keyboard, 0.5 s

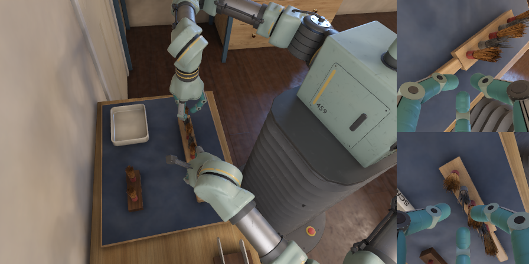R -5 619 497, 0 100 0, 69 0 -73, 27, tips 0 -25 145, 17 9 145, -17 10 145. L 35 647 322, -11 82 56, -17 -57 80, 16, tips 0 19 146, 13 -7 147, -13 -7 147. Base. Camera 756, 4 83 56, 100 -5 0

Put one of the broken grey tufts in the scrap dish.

R> f1 z9 thumb 0 -6 3 index 13 8 6 middle -13 8 6 L> x11 thumb 0 -7 -1 index -4 2 -2 middle 4 2 -2
